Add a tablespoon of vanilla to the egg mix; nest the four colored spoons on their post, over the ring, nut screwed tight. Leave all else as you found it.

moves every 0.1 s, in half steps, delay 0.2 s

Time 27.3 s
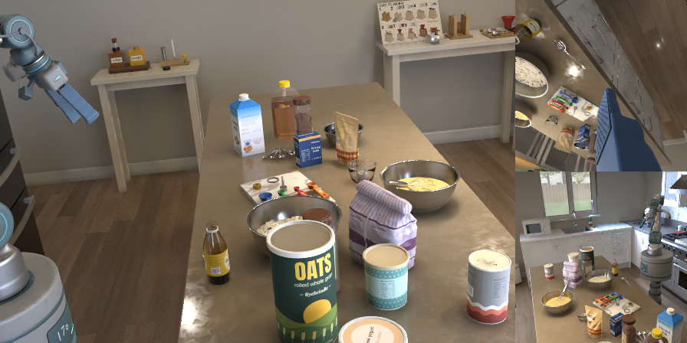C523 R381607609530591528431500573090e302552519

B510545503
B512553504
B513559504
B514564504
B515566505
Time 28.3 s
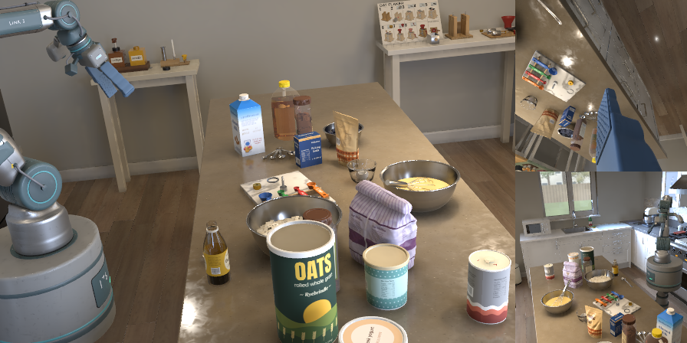C523 R392607666529591529429500571090e316552573

B510547504
B509539503
B507529502
B504519501
hold
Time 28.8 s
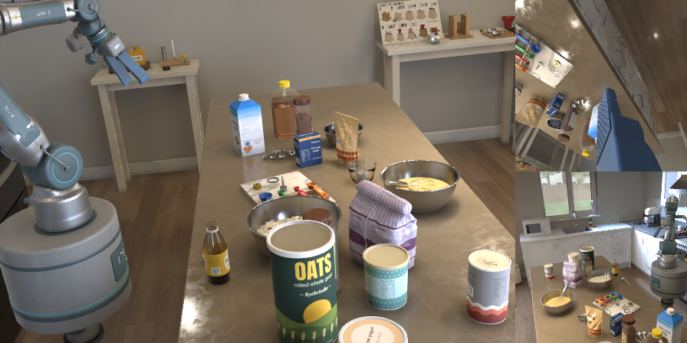C523 R397607695528591529428500570090e322552600

hold
hold
hold
hold
hold
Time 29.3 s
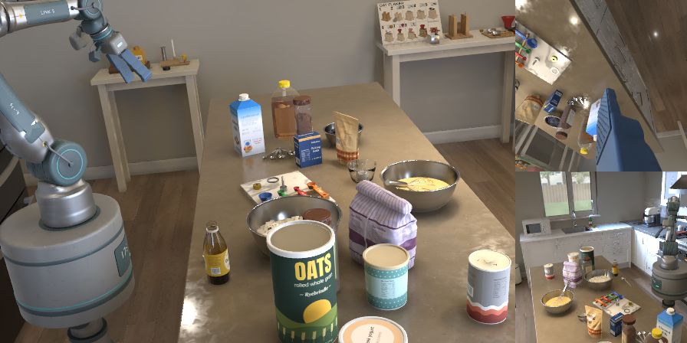C523 R398607699528591529428500570090e322552605

hold
hold
R515516460503498497500
R529534421508496493494
R531538408510496492500
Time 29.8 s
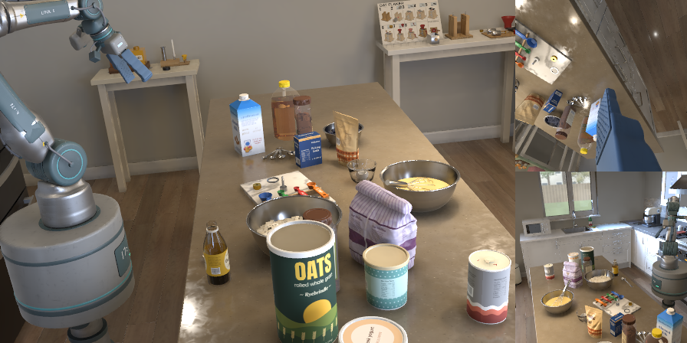C523 R398608699528591529428500569090e323552605

R528534418508498493500
R530534425504498494500
R532534425504498492500
R532534425504498492500
R530536423504500494500
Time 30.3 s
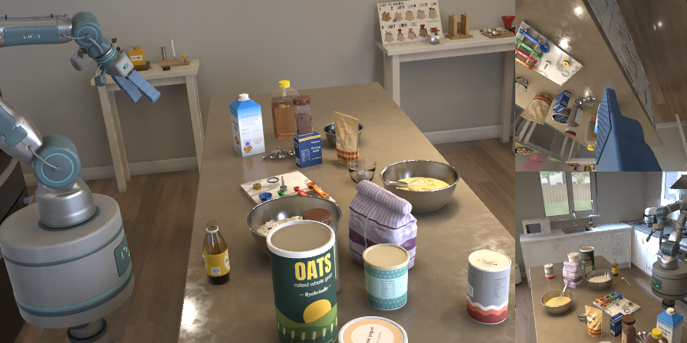C523 R406617677532587538425498566084e297559621

R531536421504498494500
R533538416504498494500
R535542409504498494500
R537546402506498494500
R537546397508496493500
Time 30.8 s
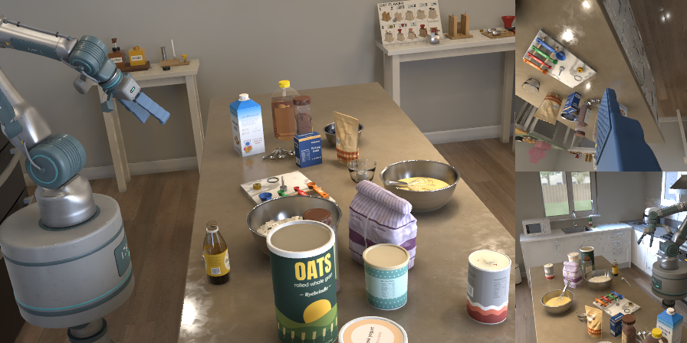C523 R414627657535582545423498564084e301555655

R537546397508496493500
R535546398506496494500
R535546398506498494500
R536546400507498495500
R536546400509496495500
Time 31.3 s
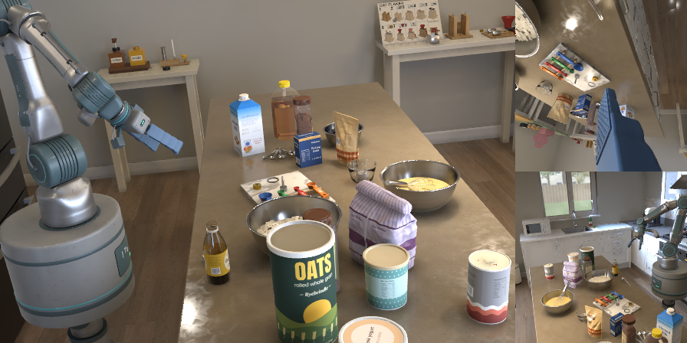C523 R423639631539575553420498560084e335544654

R534544400508496493500
R535546402508496493500
R534548405508496493500
R532554407508496493500
R531562414507498491500
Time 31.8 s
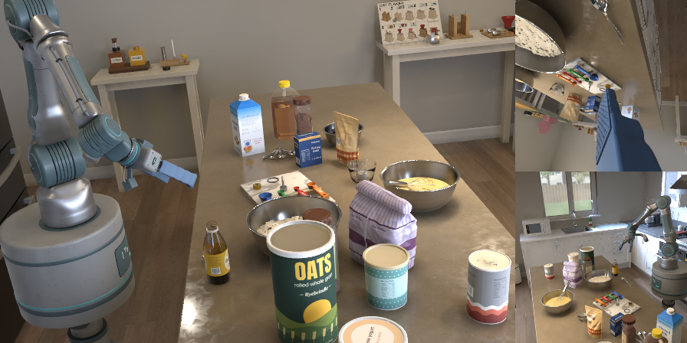C523 R433651605541568562418498557084e362544625

R528572424507496491500
R523582434510496492500
R520590444510496492500
R517598453510496492500
R513590466508496493500
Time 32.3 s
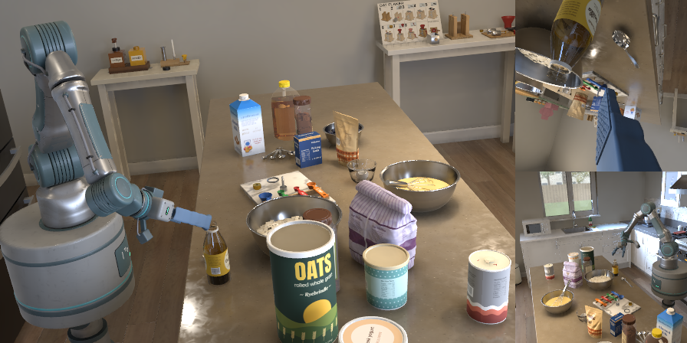C523 R441670584542558569415499553084e379558594

R507552483
R499514498
hold
hold
hold
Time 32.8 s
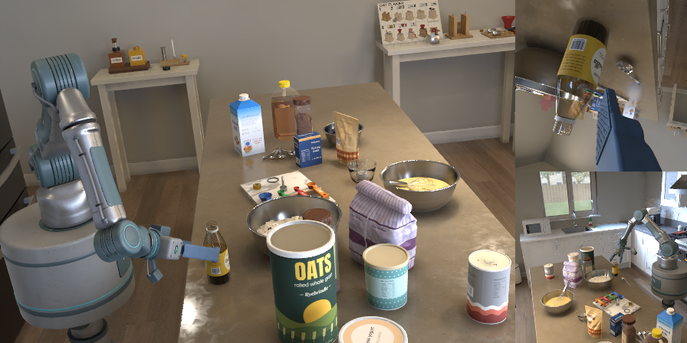C523 R443685577543553573414500551084e387573577

R512516521
R523532545
R529540556
R526534548499502498500
R519526534
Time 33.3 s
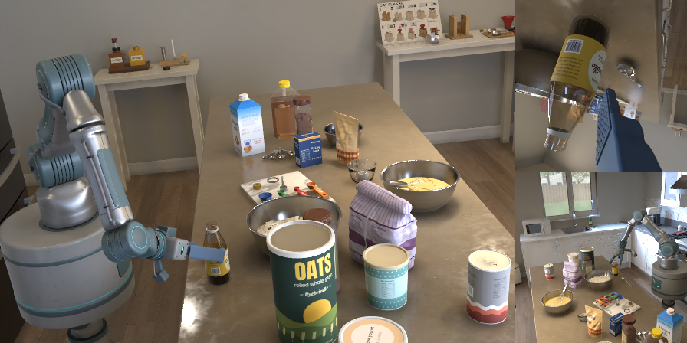C523 R447689583543553573414500551084e390574578

R514516522
R512512517
R512512515
R508506510
R501500504
